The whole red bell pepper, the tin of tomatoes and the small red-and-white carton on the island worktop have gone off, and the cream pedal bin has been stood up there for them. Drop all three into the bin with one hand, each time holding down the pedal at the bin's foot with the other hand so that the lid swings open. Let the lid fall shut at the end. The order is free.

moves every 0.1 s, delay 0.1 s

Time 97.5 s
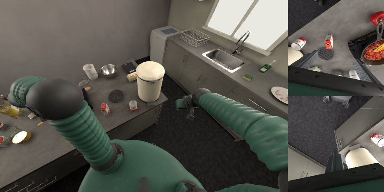C554 R555648331496595531400498496000e564545241 L383640327505590544402497517110e448545283 E523554

R473524527504495499500 L457529475510495499500e456520528
R474524528504496500500 L458529474510495498500
R475524528504496500500 L459528473509495499500
R476524528504496499500 L461527471509495499500
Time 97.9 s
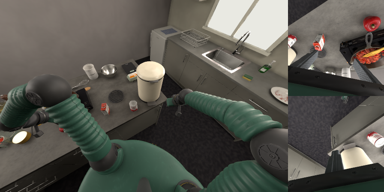C554 R545659343495593536401499489000e566551256 L366653317504583556401498510110e429555292 E523554

R476525527504497499500 L462526470510496499500
R476525527503497500500 L463526469510496499500
R476524527503498500500 L462527468508495499500e450538487
R478525528502499500500 L463527468507496499500e454541483
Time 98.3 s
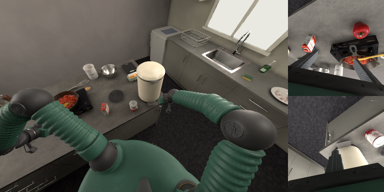C554 R534671355493592539401499484000e561560271 L350665305502575567400499504110e406569288 E523554

R479527527502499500500 L463527470506497499500e458542478
R481529526 L463528470504497500500e462542475
R483529524 L464530473503498500500
R488530521 L468535484
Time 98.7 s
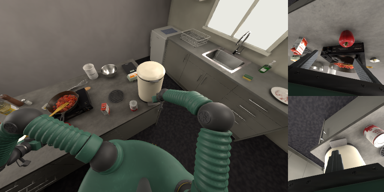C554 R525683367493592539401499483000e555573282 L335678293501570572400501501110e390587278 E523554

R492529518 L475537496
R496523514 L486529507
R500517509 L495519511
R502508504 L499507508
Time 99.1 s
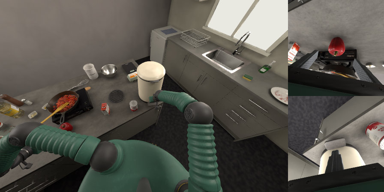C554 R522694373493592539401500484000e552583289 L328692294501569572400501501110e385600274 E523554

L501501502
hold
hold
hold
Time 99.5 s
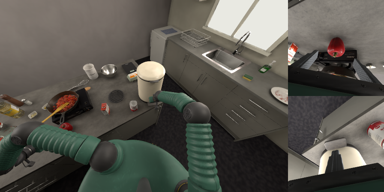C554 R522695373493591540401500484000e551584289 L328692295500569572400500500110e385600275 E523554

hold
R502498499 L501497499
R502497498 L502496498
hold
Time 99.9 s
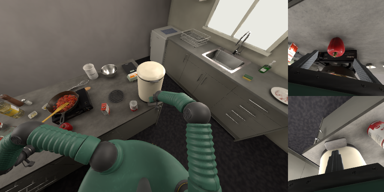C554 R522695373493591540401500484000e552584289 L328692295500570572400500500110e385599275 E523554

hold
hold
hold
R500507502 L501506506
R499516505e499518508 L501514514
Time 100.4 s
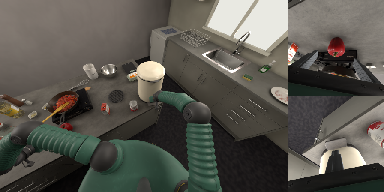C554 R522695373493591540401500484000e551585289 L328692295500570572400500500110e385600275 E523554

R499523507 L501522524
R499526508501499500500 L500527530e501522515
R499527506 L500531532
R499524503 L500531531500499500496
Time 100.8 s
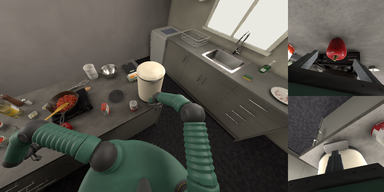C554 R521705377493591540402500483000e550595293 L328703306501570572400500501110e385608280 E523554

R499517500 L500527527
R500511499 L501521521500500501496
R501509498 L501514515500500501496
R501509498 L501509509500500501496
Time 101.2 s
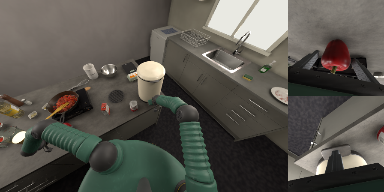C554 R521713377493591540402500483000e549600294 L328714317501570572400500501102e385616283 E523554

R501511498 L501505506500499501496
R501516498 L501503505500499500496
R501519498 L501501504500500500496
R501521498 L501500502500500500496
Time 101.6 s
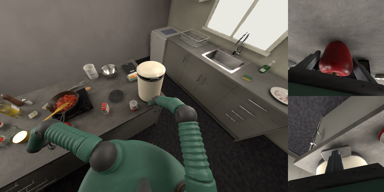C554 R521715379493591542402500483000e548602297 L328717321500569572400500500094e386618285 E523554

R501521498 L501499501500500500496
R501520498 L501498501500500500496
R501516498 L501498501500500500496
L501498501500500500496
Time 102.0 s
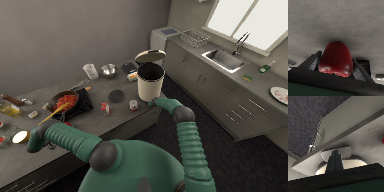C554 R521720379493591542402500483000e548606297 L328717321500569572400500500086e385618285 E523554

L501498500500500500496
L501498500500500500496
L501499500500500500496
hold
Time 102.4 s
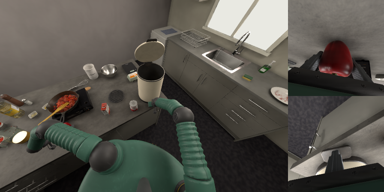C554 R521721379493591541402500483000e548606297 L328717320500569572400500500081e385618284 E523554

L501499500500500500496
L501498499
L501494496500500500496
L501488491
L501484482500500501506
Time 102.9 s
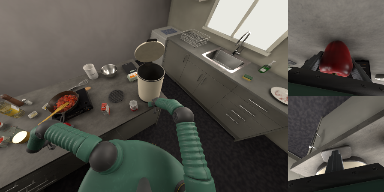C554 R521721378493591541402500483000e548606296 L328716319500569572400500500079e385616284 E523554

L501482474
L501482464
L501482458e495495484
L501479455e496493483
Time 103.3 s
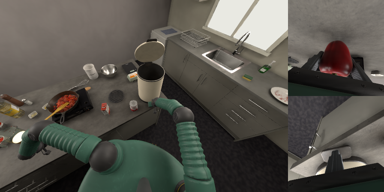C554 R521721378493591541402500483000e548606296 L328709307499569572400499500078e384611279 E523554

L501473458
L501466461
L501461466
L501457473
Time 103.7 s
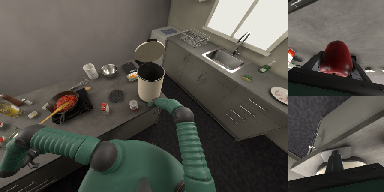C554 R521721379493591541402500483000e548606297 L328697289499569572400499500078e384603272 E523554

L501456478
L501460484
L501465487e503487496
L501474491
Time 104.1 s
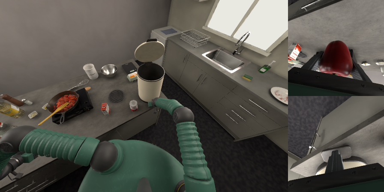C554 R521721379493591541402500483000e548606297 L328680280499569572400499500078e385593269 E523554

L501482494
L501490497
hold
hold
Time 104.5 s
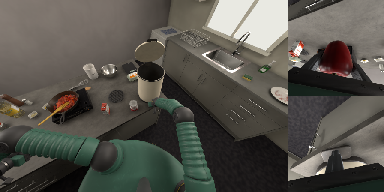C554 R521721379493591541402500483000e548606297 L328674278500569572400500500078e386592268 E523554

hold
hold
hold
L501499501
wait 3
L509495507
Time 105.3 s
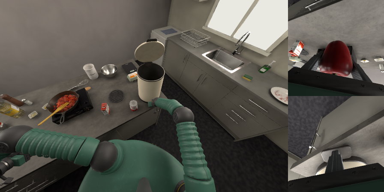C554 R521721379493591541402500483000e548606297 L328674278500569572400500500078e386592268 E523554

L518491514
L528485523
L536482530
L542480534499501499500e528467530
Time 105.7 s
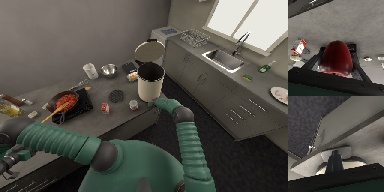C554 R521721379493591541402500483000e548606297 L338670287499569572400499499078e393581276 E523554

L544479535e531468528
L543479536e535468523
L543480536e537469518
L543480535e540470514
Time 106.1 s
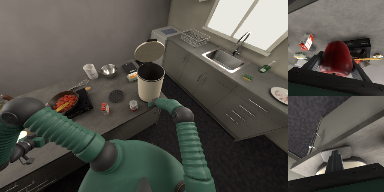C554 R521721379493591541402500483000e548606297 L355662302499570572400500499078e408566287 E523554

L543479535499502500500
L543479535498503500500
L544480535498503500500
L543480535498502500500
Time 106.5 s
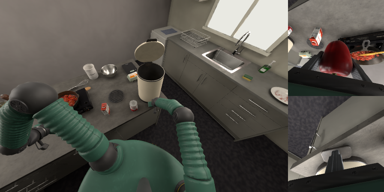C554 R521721379493591541402500483000e547606297 L373654317501571570400499502078e428553288 E523554

L543480535498503500500
L543480535497503500500
L543481534497503500500
L543481534498503500500
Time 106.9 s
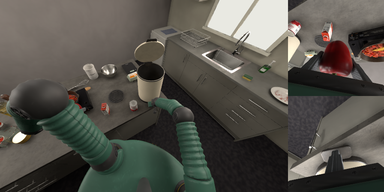C554 R521721379493591541402500483000e547606297 L390646332503574567400499505078e446543276 E523554

L544481534498503500500
L544481533497503500500
L544481533497503500500
L544481534498502500500
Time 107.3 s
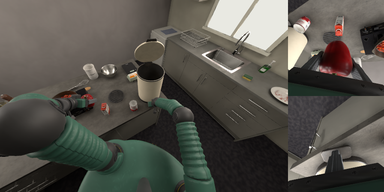C554 R521721379493591541402500483000e547606297 L408639346505577564400499510078e451540261 E523554

L545482533498502500500
L546483532498502500500
L546483532498503499500
L547484531498503499500
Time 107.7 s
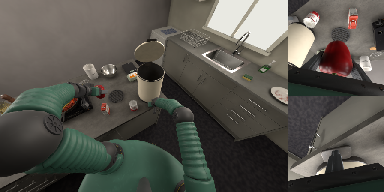C554 R521721379493591541402500483000e547606297 L427632360507579561401499513078e453540258 E523554

L547485531498502500500
L547485530498502500500
L548485529498502500500
L549486529497502500500
